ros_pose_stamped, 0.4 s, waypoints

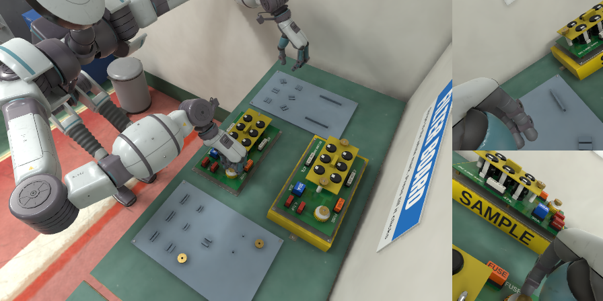R 764 -2 870, 4 0 -100, 100 -1 4, 9, tips 17 37 154, 27 77 155, 9 56 87. L 726 486 976, 1 -1 -100, -100 0 -1, 29, tips 22 -33 153, 34 -82 155, 9 -83 154. Base. Camera 1031 -477 1721, -31 50 -81, 84 54 2
right_pose: {position: {x: 0.7643, y: -0.0020, z: 0.8699}, orientation: {x: 0.709, y: 0.705, z: 0.013, w: 0.013}}
right_gripper: {position: 0.0087}
right_thumb: {thumb_x: 0.0170, thumb_y: 0.0373, thumb_z: 0.1536}
right_index: {index_x: 0.0266, index_y: 0.0767, index_z: 0.1549}
right_middle: {middle_x: 0.0090, middle_y: 0.0561, middle_z: 0.0868}
left_pose: {position: {x: 0.7259, y: 0.4862, z: 0.9755}, orientation: {x: -0.708, y: 0.706, z: -0.006, w: 0.002}}
left_gripper: {position: 0.0289}
left_thumb: {thumb_x: 0.0218, thumb_y: -0.0331, thumb_z: 0.1528}
left_index: {index_x: 0.0339, index_y: -0.0822, index_z: 0.1548}
left_middle: {middle_x: 0.0094, middle_y: -0.0827, middle_z: 0.1542}
base: {forward: 0.0000, left: 0.0000, turn_left: 0.000}

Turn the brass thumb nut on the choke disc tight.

right_pose: {position: {x: 0.7641, y: -0.0012, z: 0.8703}, orientation: {x: 0.709, y: 0.705, z: 0.013, w: 0.013}}
right_gripper: {position: 0.0158}
right_thumb: {thumb_x: 0.0212, thumb_y: 0.0321, thumb_z: 0.1532}
right_index: {index_x: 0.0232, index_y: 0.0827, index_z: 0.1548}
right_middle: {middle_x: 0.0089, middle_y: 0.0561, middle_z: 0.0869}
left_pose: {position: {x: 0.7260, y: 0.4864, z: 0.9754}, orientation: {x: -0.708, y: 0.706, z: -0.006, w: 0.002}}
left_gripper: {position: 0.0293}
left_thumb: {thumb_x: 0.0219, thumb_y: -0.0332, thumb_z: 0.1532}
left_index: {index_x: 0.0339, index_y: -0.0823, index_z: 0.1548}
left_middle: {middle_x: 0.0093, middle_y: -0.0823, middle_z: 0.1542}
base: {forward: 0.0000, left: 0.0002, turn_left: 0.000}
